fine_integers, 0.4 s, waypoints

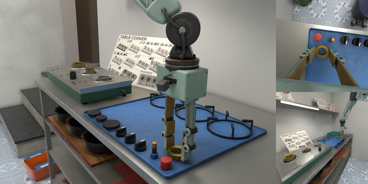R 678 -704 38, 0 0 -100, 1 100 0, 61. Base. Camera 191 -1209 427, 54 79 -30, 83 -56 0
67826,-70445,3773,108,31396,26,6109,0,0,0

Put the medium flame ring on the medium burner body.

68003,-69476,5674,111,31380,-6,5106,-10,2,2
